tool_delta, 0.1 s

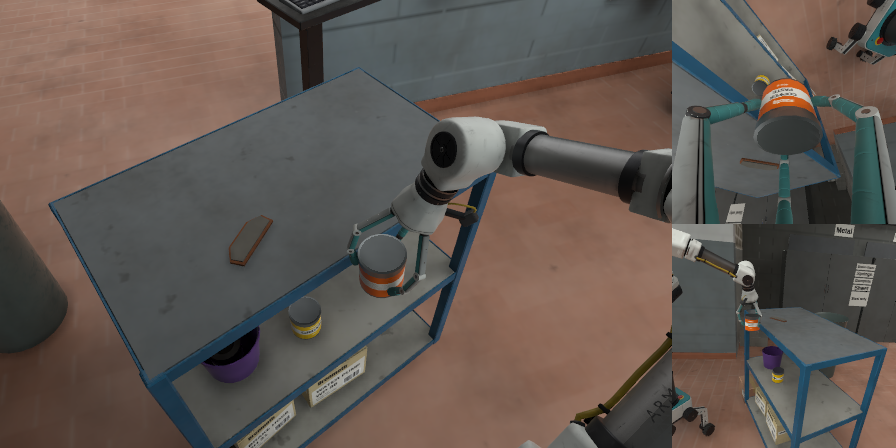R 73 691 497, -33 95 2, -52 -16 -84, 76, tips 0 -43 198, 44 26 200, -34 21 199. Base. Camera 1774, 0 76 65, 100 0 0

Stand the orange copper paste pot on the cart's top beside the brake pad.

R439508469502501502485t501535492i451471484m538478487 B500500500
